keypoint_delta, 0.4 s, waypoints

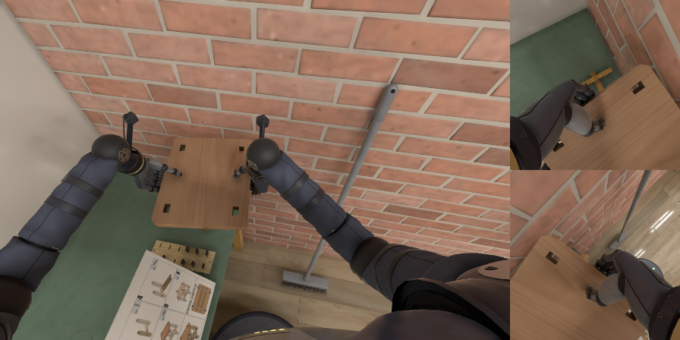R -39 591 409, -69 68 25, 73 67 17, 37, tips 15 27 124, 20 83 125, 4 75 125, -12 74 121, -27 88 110. L -247 592 418, 71 68 19, 71 -67 -23, 37, tips 15 -24 124, 21 -81 125, 4 -71 125, -13 -71 122, -28 -76 109. Base. Head -14 54. Camera 888, 0 80 59, 100 0 0

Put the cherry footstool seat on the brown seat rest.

R395577531520516516500496500t501513497i500488499m501494498r500496499l500501500 L406581575488516471510496467t500484496i500509499m501510496r500502499l501503500 B500500500
